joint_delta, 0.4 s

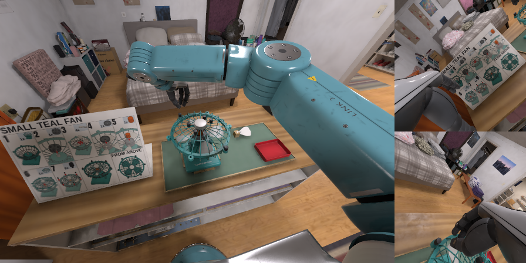R joints 109 2 -97 69 64 -105 111, 600 -64 253, 6 -7 -100, 64 -76 9, 4, tips 16 38 124, 24 58 125, 6 58 125. L joints -6 64 69 138 89 -111 24, 300 426 317, 0 0 -100, -100 0 0, 96, tips 15 12 123, 21 -106 124, 4 -106 125. Torso joints 274. Base. Head -14 46. Camera 159 -20 550, 68 -17 -72, -25 -97 0

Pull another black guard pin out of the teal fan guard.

R462478486455469543481515t500492501i499507501m500507501 B500500500
